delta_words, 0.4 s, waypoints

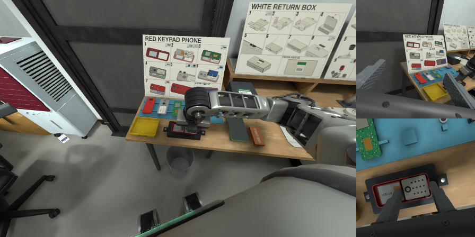R 54 407 290, 3 96 29, 99 1 -13, 52. L -392 162 199, 56 7 82, 81 13 -57, 110. Base. Camera 1247, 0 77 64, 100 0 0

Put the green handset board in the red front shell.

R left 15 up 24 away 38 tipaway 2 open 3 L right 0 B500500500
